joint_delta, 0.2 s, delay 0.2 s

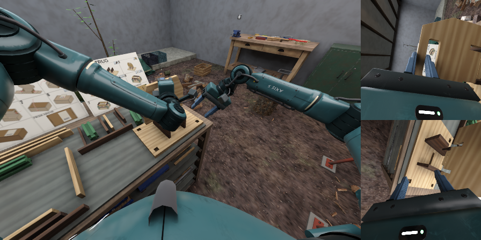R joints 78 48 -74 92 -77 68 -127, 526 -140 153, 13 57 -81, 19 79 58, 68. L joints 114 4 -125 107 -158 96 36, 563 18 270, 99 13 -2, -2 2 -100, 22. Torso joints 418. Base. Head -6 43. Camera 112 -8 491, 73 -7 -68, -10 -100 0

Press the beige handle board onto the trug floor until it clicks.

R499500500500500499500500 L496490504500493512508490 B500500500
